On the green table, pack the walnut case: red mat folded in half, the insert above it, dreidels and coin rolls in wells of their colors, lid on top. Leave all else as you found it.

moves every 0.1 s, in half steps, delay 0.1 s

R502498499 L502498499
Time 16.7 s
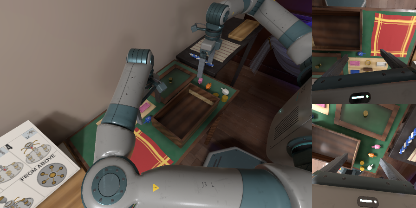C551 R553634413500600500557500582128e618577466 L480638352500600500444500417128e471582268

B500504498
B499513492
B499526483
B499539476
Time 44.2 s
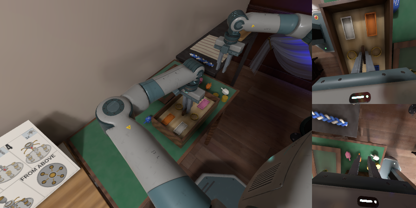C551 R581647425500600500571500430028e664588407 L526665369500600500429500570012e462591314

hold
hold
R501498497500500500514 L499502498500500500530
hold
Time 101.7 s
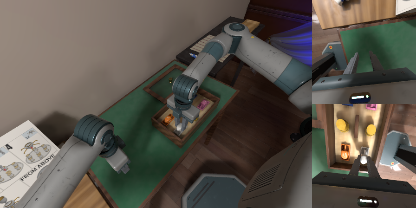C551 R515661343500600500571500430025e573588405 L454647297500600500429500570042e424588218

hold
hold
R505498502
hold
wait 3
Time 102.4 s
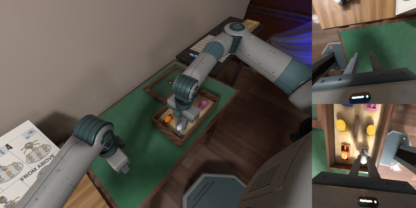C551 R515661344500600500571500430025e574588405 L454647297500600500429500570042e424588218

R501506502
R501516502
R501522502
R503524501
hold
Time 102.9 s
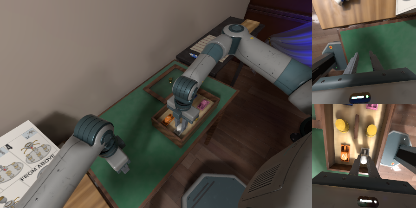C551 R515664344500600500571500430025e574589405 L454647297500600500429500570042e424588218

hold
R502502499
hold
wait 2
R502498499500500500517
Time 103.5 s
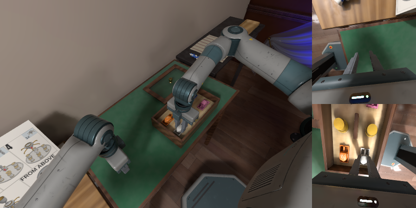C551 R515665344500600500571500430025e574591405 L454647297500600500429500570042e424588218

hold
hold
hold
R503486501
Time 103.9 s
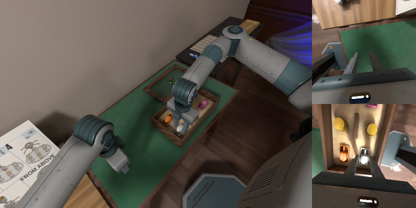C551 R515665344500600500571500430042e573591405 L454647297500600500429500570042e424588218

R504466503
R503442519
R500424546
R499428581
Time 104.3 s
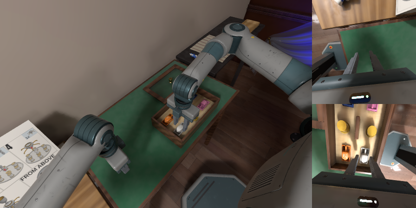C551 R515660345500600500571500430042e574588405 L454647297500600500429500570042e424588218

R496450612
R497476634
R496490644e569502526
R495496647
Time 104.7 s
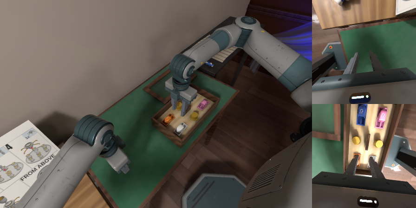C551 R514652363500600499571500430042e584584409 L454647297500600500429500570042e424588218

R495498647
R495500647
R495500647
R495500647
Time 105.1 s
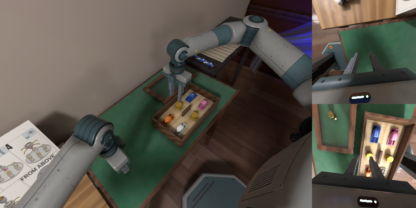C551 R513652386500600499571499430042e593585412 L454647297500600500429500570042e424588218

R495498647
R495500647
R495504647
R496514644
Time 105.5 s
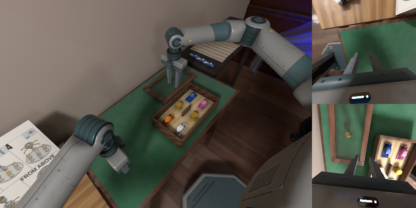C551 R511652410500600499571499430042e597586413 L454647297500600500429500570042e424588218

R495526640
R495536619
R497546584
R498542549
